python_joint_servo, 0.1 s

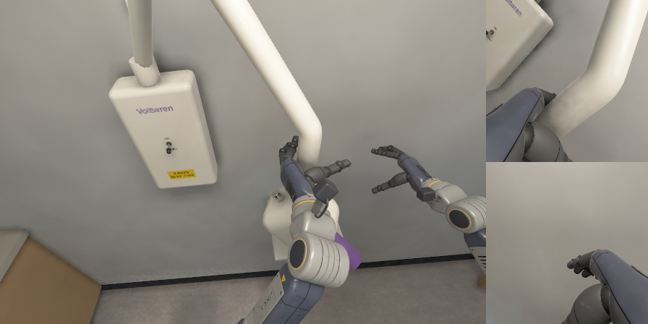R joints 30 44 -40 83 33 -39 31, 704 -151 1315, 54 52 -66, 83 -22 51, 96, tips 15 -12 123, 21 106 124, 4 106 125, -13 107 122, -28 104 102. L joints 15 53 -38 110 -1 -72 116, 607 67 1512, 72 -69 -10, -69 -72 0, 96, tips 15 12 123, 21 -106 124, 4 -106 125, -13 -107 122, -28 -104 102. Torso joints 844. Camera 231 209 1890, 70 4 -71, -5 -99 -10
right.servo_j([0.528, 0.775, -0.691, 1.446, 0.583, -0.685, 0.543])
right.gripper.move(0.096)
right.move_thumb(0.015, -0.012, 0.123)
right.move_index(0.021, 0.106, 0.124)
right.move_middle(0.004, 0.106, 0.125)
right.move_ring(-0.013, 0.107, 0.122)
right.move_little(-0.028, 0.104, 0.102)
left.servo_j([0.265, 0.927, -0.657, 1.926, -0.010, -1.259, 2.025])
left.gripper.move(0.096)
left.move_thumb(0.015, 0.012, 0.123)
left.move_index(0.021, -0.106, 0.124)
left.move_middle(0.004, -0.106, 0.125)
left.move_ring(-0.013, -0.107, 0.122)
left.move_little(-0.028, -0.104, 0.102)
torso.move(0.844)

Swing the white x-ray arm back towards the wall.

right.servo_j([0.532, 0.773, -0.693, 1.441, 0.591, -0.678, 0.536])
left.servo_j([0.196, 0.957, -0.669, 1.805, -0.088, -1.200, 2.085])
torso.move(0.846)
